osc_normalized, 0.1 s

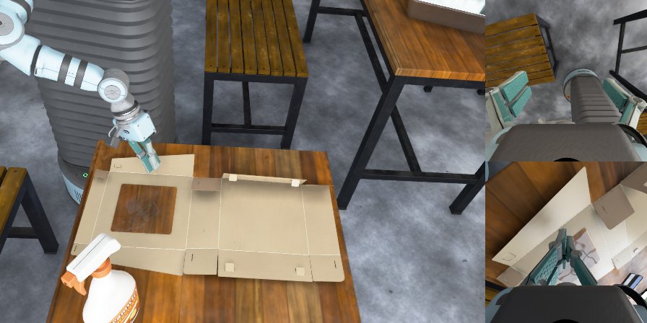R 322 -492 766, 36 -10 -93, 85 -38 37, 0. L 554 211 959, 0 0 -100, 0 -100 0, 120. Camera 582 -1193 1610, -3 67 -74, 98 15 10

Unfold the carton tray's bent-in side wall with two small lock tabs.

[0.115, -0.027, 0.054, 0.063, -0.039, -0.070, 1.00, 0.000, 0.000, 0.000, 0.000, 0.000, 0.000, -1.00]
